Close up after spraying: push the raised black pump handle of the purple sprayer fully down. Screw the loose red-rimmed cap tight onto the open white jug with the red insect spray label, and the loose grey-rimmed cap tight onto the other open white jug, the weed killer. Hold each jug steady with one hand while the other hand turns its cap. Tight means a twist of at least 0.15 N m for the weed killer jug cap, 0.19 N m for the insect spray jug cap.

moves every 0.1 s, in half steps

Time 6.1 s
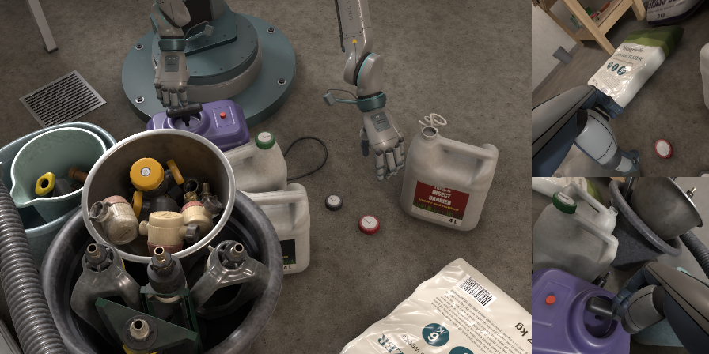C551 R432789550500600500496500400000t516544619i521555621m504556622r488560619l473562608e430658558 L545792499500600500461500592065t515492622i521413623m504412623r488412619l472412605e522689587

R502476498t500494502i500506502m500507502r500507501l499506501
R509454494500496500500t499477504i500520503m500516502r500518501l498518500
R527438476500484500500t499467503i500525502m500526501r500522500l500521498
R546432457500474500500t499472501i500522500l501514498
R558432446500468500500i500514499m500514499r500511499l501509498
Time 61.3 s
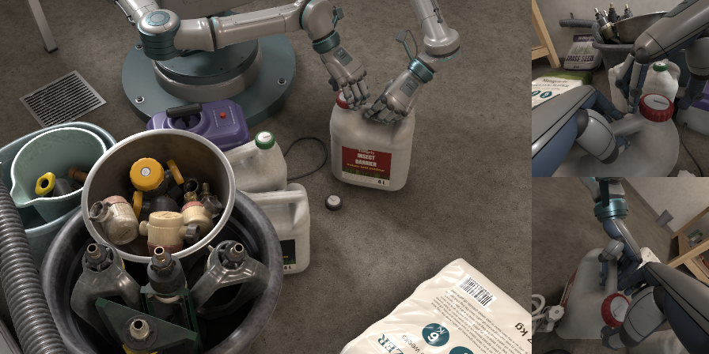C551 R533780545500600501573501432063t515508622i521586623m504587623r488587619l473587605e428733547 L546791540444581517539508592012t511469621i518437623m501447622r488451618l472445607e559731631

R486440491498502500500e491476496
R479432490498500500500e484476493 L503478497
R476436491 L503488497
R474446491498500500500 L502498498
R478460493 L502506498
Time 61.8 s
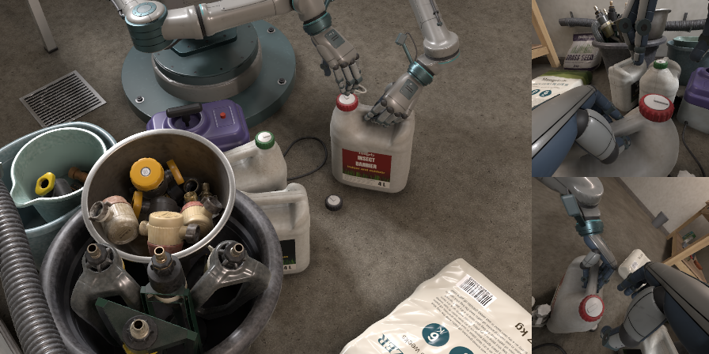C551 R527765542499600499573500432063t515508622i521586623m504587623r488587619l473587605e423726545 L546794540444581517539508592012t511469621i518437623m501447622r488451618l472445607e559732630

R483470496 L502508498
R491482498 L503506497
R496492499 L502508500502500498500l501503499
L498508502
hold
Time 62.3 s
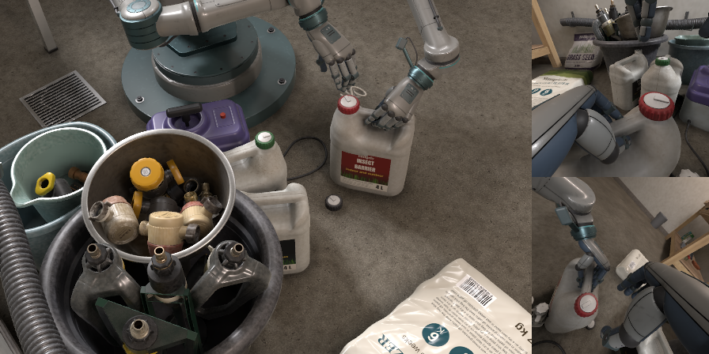C551 R525762542499600499573500432063t515508622i521586623m504587623r488587619l473587605e421724545 L547796539444581515538509592011t512469621i519438622m502448622r488451618l473447607e559734629

Lt509460477l500497501
Ll499495501
hold
Ll500502500
R502500500
hold
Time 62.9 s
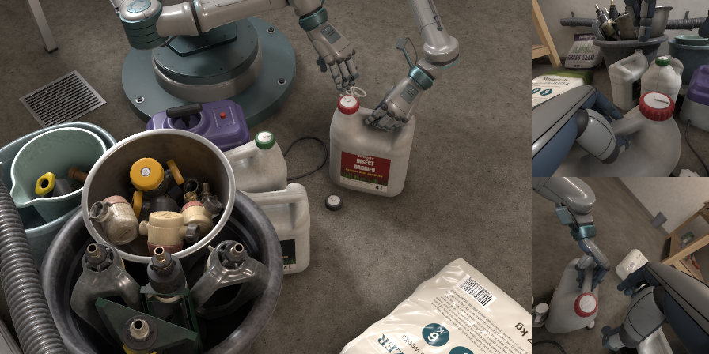C551 R526762542499600499573500432063t515508622i521586623m504587623r488587619l473587605e421724545 L547796539444582515538509592011t512469621i519438622m502448622r488451618l472445607e559734629

hold
Ll501502499
hold
hold
L504484499502500498500l500495501
Ll499493501
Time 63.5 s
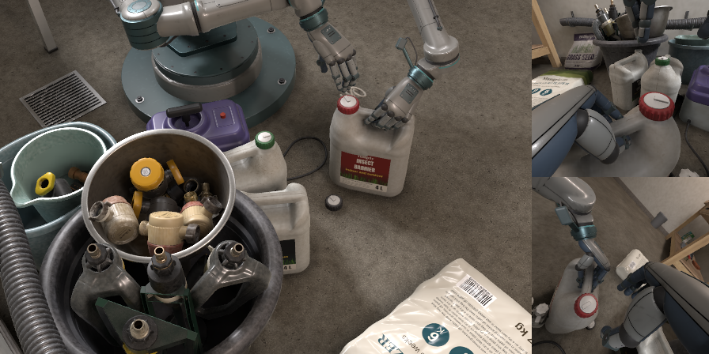C551 R526763542499600499573500432063t515508622i521586623m504587623r488587619l473587605e421724545 L547796539444582516538509592011t512469621i519438622m502448622r488451618l473446607e559733629

Ll500496501
hold
L504482499
Ll500503500
hold
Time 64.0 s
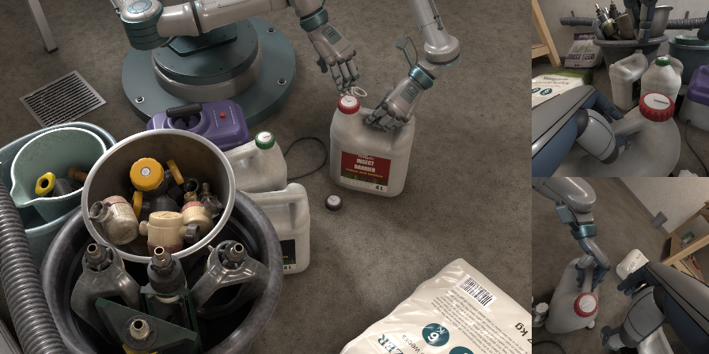C551 R526763541499600499573500432063t515508622i521586623m504587623r488587619l473587605e421724545 L547796539444581516538508592012t511469621i518438622m501448622r488451618l473443608e559733629

hold
Ll500502500
L504482499
hold
Ll501502499
hold
L498496500500500500500t506474489i501516495m503507496r500502499l500501500
Lt501495499i500503500m501501500r500501500l499498501
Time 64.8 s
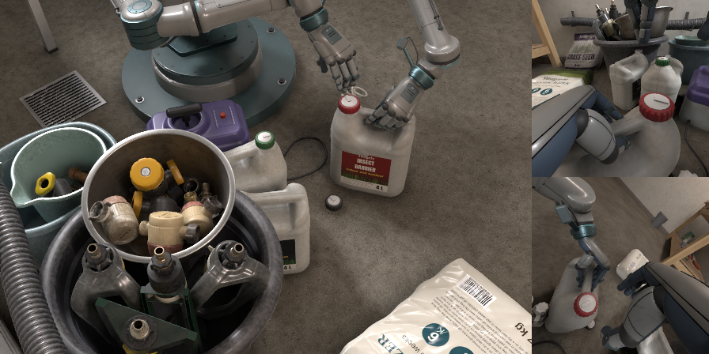C551 R526763542499600499573500432063t515508622i521586623m504587623r488587619l473587605e421724545 L547796539443581515538509592012t511469621i518438622m502448622r488451618l473445607e559734629

Lt500502500i500498500m499498500r500498500l499497501
Lt500503500i500496500m499496500r500496500l500497500
Lt502504499i500490500m498486501r500492500l500489500
Lt504510499i501485500m500478499r499473501l500484500
Lt505509499i502491500m501483499r500482501
